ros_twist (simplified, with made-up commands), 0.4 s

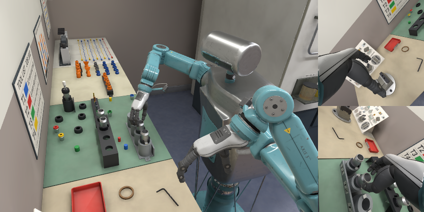R 447 -98 982, -1 1 -100, 67 74 1, 39, tips 15 20 124, 24 74 125, 6 73 126. L 339 411 1181, 0 0 -100, -100 0 0, 96, tips 15 12 123, 21 -106 124, 4 -106 125. Base. Camera 531 778 1604, -16 -84 -52, -99 17 4

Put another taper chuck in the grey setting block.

right_twist: {linear: {x: 0.159, y: -0.041, z: 0.086}, angular: {x: -0.02, y: -0.02, z: -0.03}}
right_gripper: {position: 0.039}
right_thumb: {thumb_x: 0.000, thumb_y: 0.000, thumb_z: 0.000}
right_index: {index_x: 0.000, index_y: 0.000, index_z: 0.000}
right_middle: {middle_x: 0.000, middle_y: 0.000, middle_z: 0.000}
left_twist: {linear: {x: 0.000, y: 0.000, z: 0.000}, angular: {x: 0.00, y: 0.00, z: 0.00}}
left_gripper: {position: 0.096}
left_thumb: {thumb_x: 0.000, thumb_y: 0.000, thumb_z: 0.000}
left_index: {index_x: 0.000, index_y: 0.000, index_z: 0.000}
left_middle: {middle_x: 0.000, middle_y: 0.000, middle_z: 0.000}
cmd_vel: {linear: {x: 0.000, y: 0.000}, angular: {z: 0.000}}
